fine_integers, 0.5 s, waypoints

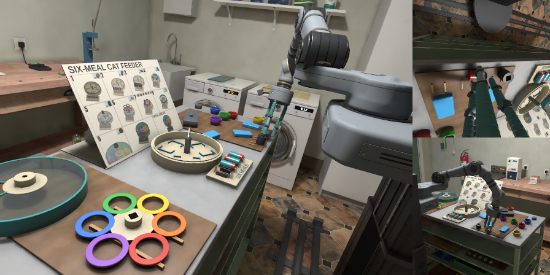R 335 -377 41, 7 31 -95, -75 65 15, 40. Base. Camera 212 685 409, 33 -86 -39, -90 -41 13
33516,-37723,4051,-11857,26744,3770,3968,0,0,0

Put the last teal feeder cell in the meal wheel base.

33510,-37703,4059,-11849,26745,3769,1970,0,-18,0
